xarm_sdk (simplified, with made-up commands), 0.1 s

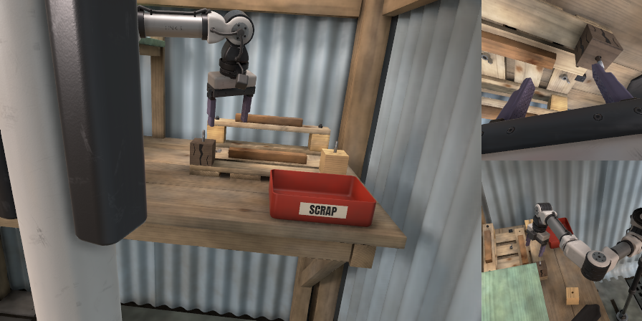R 746 -7 947, 25 14 -96, -73 68 -9, 85. Base. Camera -11 -298 1091, 91 30 -30, 33 -94 7
arm.set_servo_cartesian([746.0, -7.2, 947.2, -174.7, 15.6, -131.3])
arm.set_gripper_position(653)
base.move(0.0, 0.0, 0.0)

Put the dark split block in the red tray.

arm.set_servo_cartesian([724.6, 18.6, 952.0, -176.3, 20.1, -147.7])
base.move(0.0, 0.1, 0.0)
